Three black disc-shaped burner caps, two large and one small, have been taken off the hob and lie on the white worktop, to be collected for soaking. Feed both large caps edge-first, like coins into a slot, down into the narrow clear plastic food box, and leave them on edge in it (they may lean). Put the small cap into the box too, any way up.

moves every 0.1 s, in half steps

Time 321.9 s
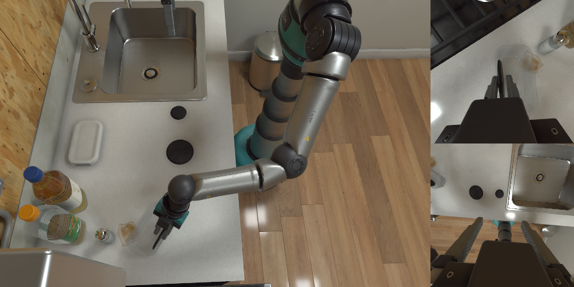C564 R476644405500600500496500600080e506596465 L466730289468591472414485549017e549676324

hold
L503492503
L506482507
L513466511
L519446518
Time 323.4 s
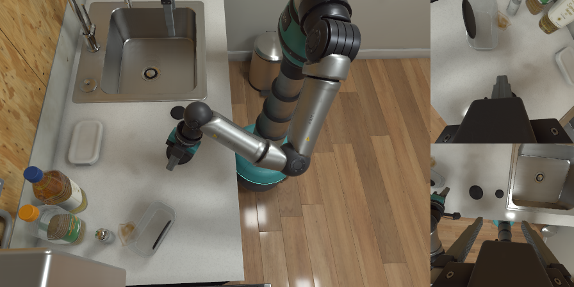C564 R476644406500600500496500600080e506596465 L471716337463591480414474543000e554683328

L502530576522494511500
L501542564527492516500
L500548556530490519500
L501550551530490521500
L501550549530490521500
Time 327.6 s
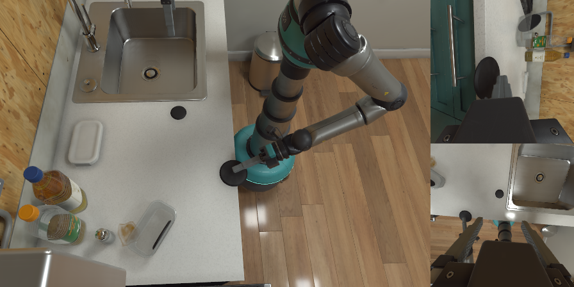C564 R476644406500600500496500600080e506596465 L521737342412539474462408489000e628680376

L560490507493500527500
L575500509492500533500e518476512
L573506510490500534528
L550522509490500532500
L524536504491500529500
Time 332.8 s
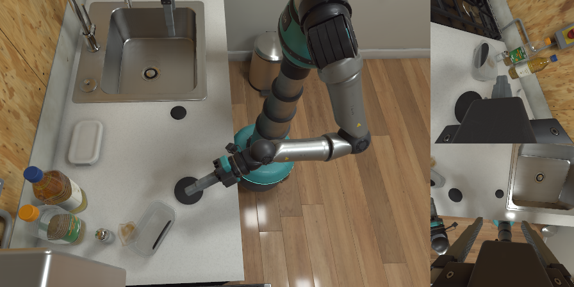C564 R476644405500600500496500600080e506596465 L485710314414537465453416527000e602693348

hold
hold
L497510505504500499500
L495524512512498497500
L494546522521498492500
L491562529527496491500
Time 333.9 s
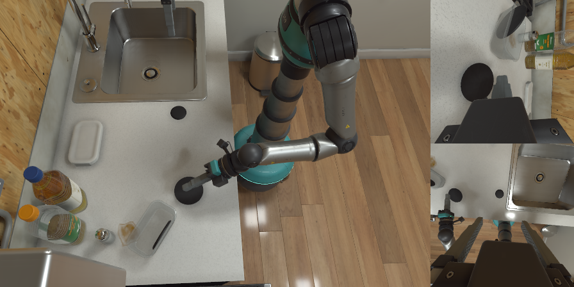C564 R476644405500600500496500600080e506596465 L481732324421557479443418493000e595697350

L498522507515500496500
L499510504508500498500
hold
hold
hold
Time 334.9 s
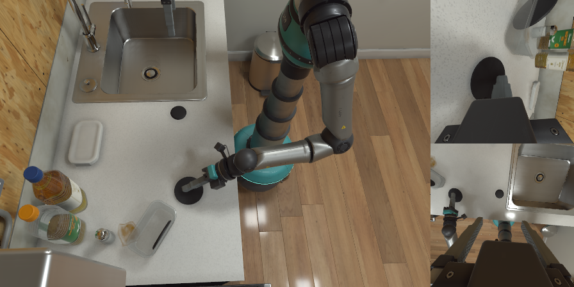C564 R476644405500600500496500600080e506596465 L480742326422561483441420487000e592698350

L504520501
L521510494499496502500
L544508488497492505500
L569508486498488507500
L584508482498484509500
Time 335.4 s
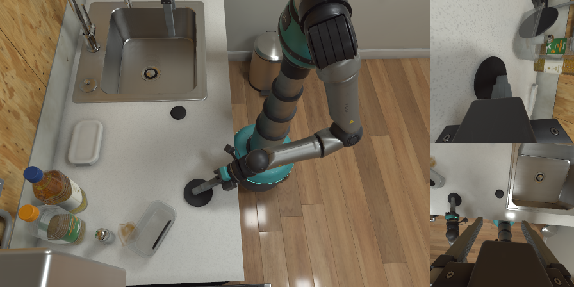C564 R476644406500600500496500600080e506596465 L491743324420555477447416485000e600697356

L592510480498486509500
L594510481498488507500
L595510483499490504500
L590510486498492501500
L570510490500494500500
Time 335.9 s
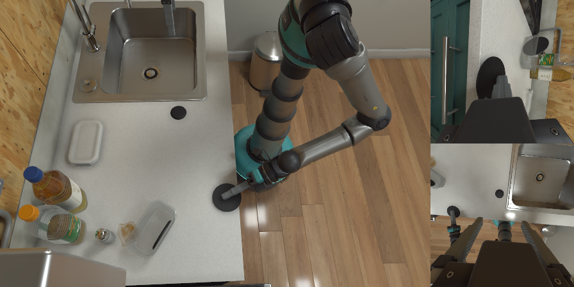C564 R477644406500600500496500600080e506596465 L514742320418547468456412483000e618688364

L547510491
L526510495
L512510497501498496500
hold
hold
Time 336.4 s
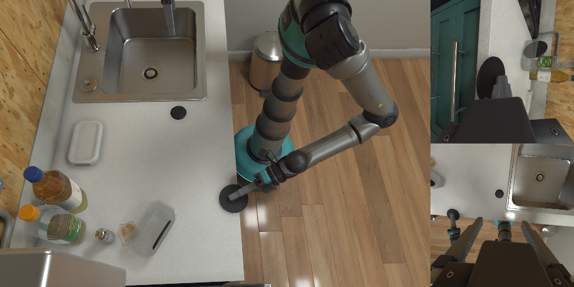C564 R476644406500600500496500600080e506596465 L518742319418547467457412482000e621685364

L506500498
L508490500
L513476503499500502500
L522470504496500509500
L542480510493500519500
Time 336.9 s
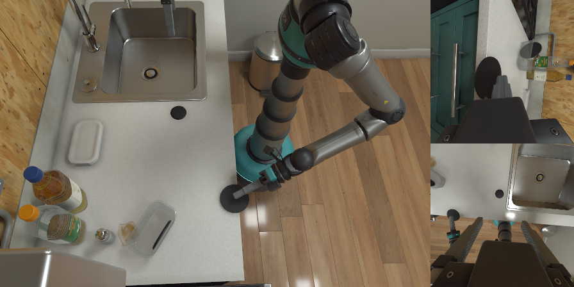C564 R476644406500600500496500600080e506596465 L522737320417543466460410484000e625682366

L562492515489500530500
L573500516486500535500e524476519
L568506515485500535528e507496519
L547522514486500535500
L524534506488500532500
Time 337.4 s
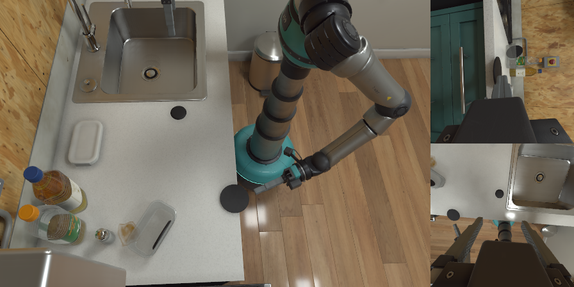C564 R476644406500600500496500600080e506596465 L538741324408512462489401495000e628679369

L507536502490500525500
L499530498492500517500
L498518499496500507500
L500506500499500502500
L500502500
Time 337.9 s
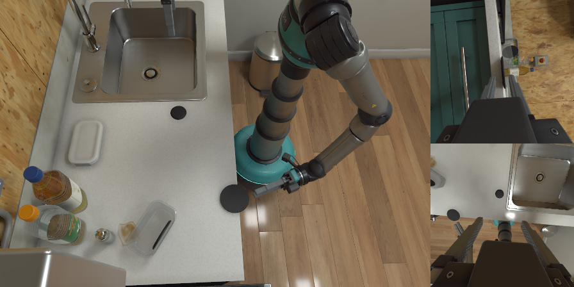C564 R476644405500600500496500600080e506596465 L538746324407500462500400500028e620688368

hold
hold
hold
L491498496
L479498491
L465498486
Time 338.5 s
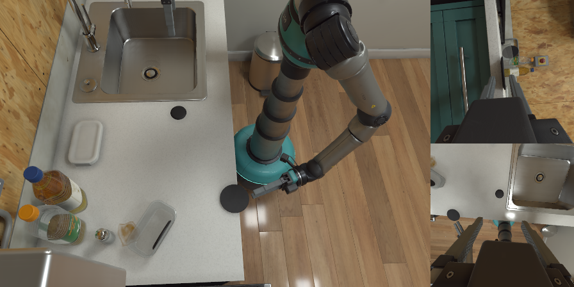C564 R476644406500600500496500600080e506596465 L536746323407500462500400500028e619689368

L457498485
L461498486
L472498489
L486498495
hold
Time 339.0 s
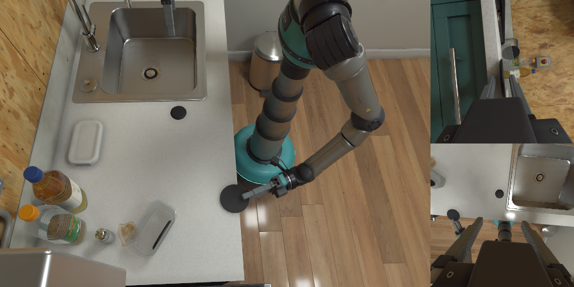C564 R476644405500600500496500600080e506596465 L527745320407500462500400500028e615691365

hold
L502502499500500500472
hold
hold
hold
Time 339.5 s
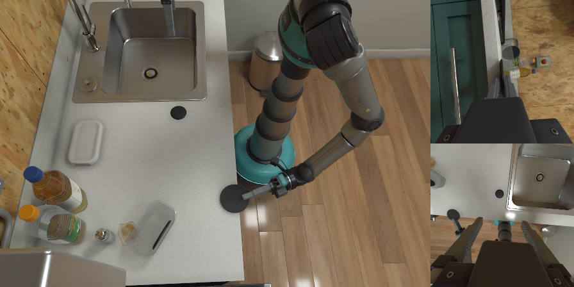C564 R476644405500600500496500600080e506596465 L528745319407500462500400500007e615691365

hold
hold
hold
hold
L498490499
L491478498499500496500
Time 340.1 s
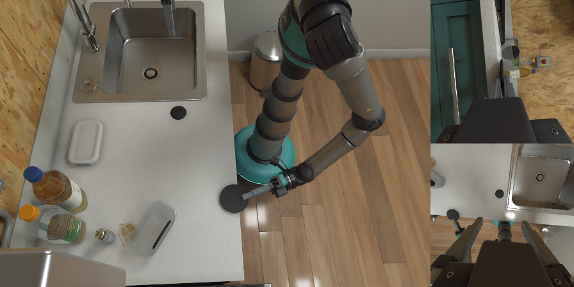C564 R476644405500600500496500600080e506596465 L527744319407501462499400500006e615691365

L475462492495502491500
L459448486493502483500
L439440479491504473500
L425440475487506468500
L418440472487506466500
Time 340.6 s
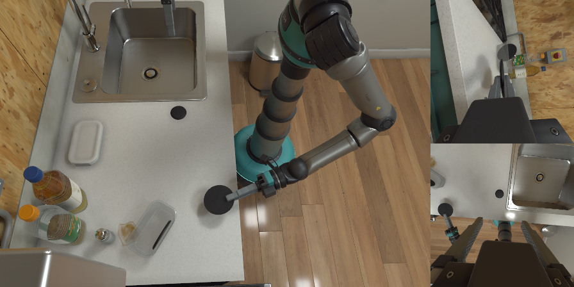C564 R476644405500600500496500600080e506596465 L512730314408519465477403509006e620686362

L416440473487506466500
L417440475486506464500
L417440475488506464500e440514431
L416442473489504466500e425504412
L416442473487504466500
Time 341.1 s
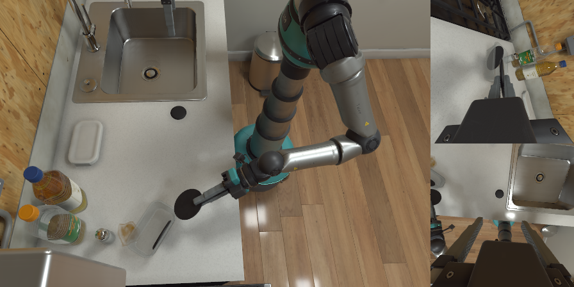C564 R476644405500600500496500600080e506596465 L489714307417544466448418521006e606689346

L417444475486506464500
L417446477488506464500
L426456478488504464500
L438468484486504464500
L453482488486506464500
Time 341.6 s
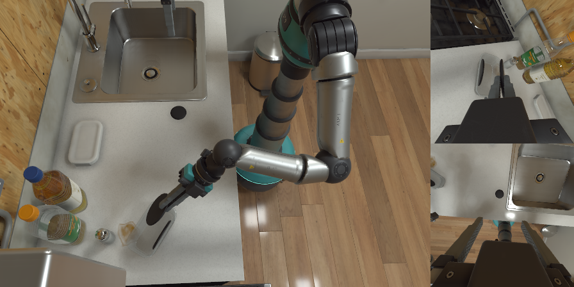C564 R476644405500600500496500600080e506596465 L469703301434565462425443533006e577678322

L466494490488506464500
L471502493488506464500
L472506495486506464500
L470506496487506466500
L470506498489506466500
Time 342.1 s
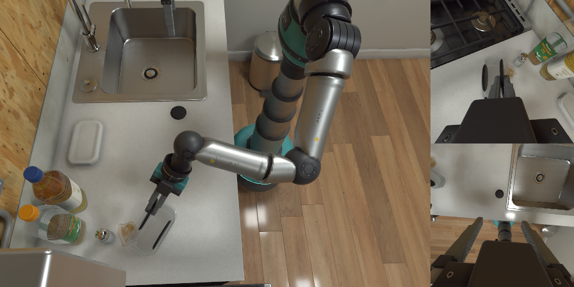C564 R476644405500600500496500600080e506596465 L461704299458580457413476542006e555670318

L470506496486506464500
L468506496486506464500
L468506498487506466500
L473504499488506470500
L481504499492504477500
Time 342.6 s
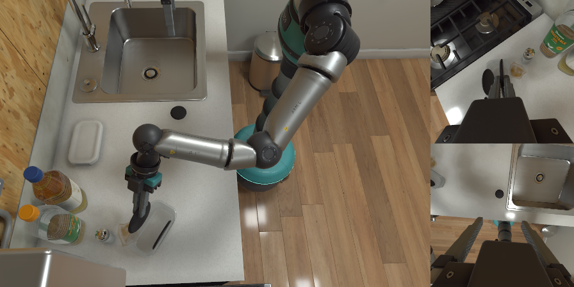C564 R476644405500600500496500600080e506596465 L453706298481584449413510548006e533667327

L487502499494502485500
hold
hold
hold
L501512502
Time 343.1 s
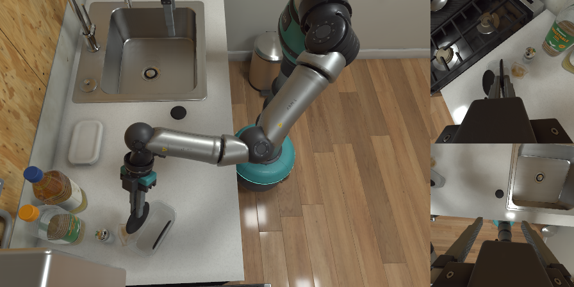C564 R476644405500600500496500600080e506596465 L452707298485584447413515548006e528666330

L501526502
L501546504
L501560504
L499564502
L499562502
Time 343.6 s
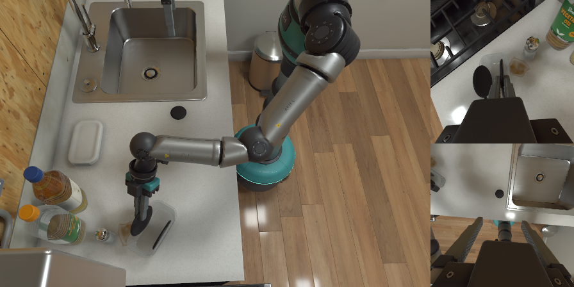C564 R476644405500600500496500600080e506596465 L452721298485584447413515548006e529671332

L500548500500500500500
L502536499
L500522500
L500512500
hold
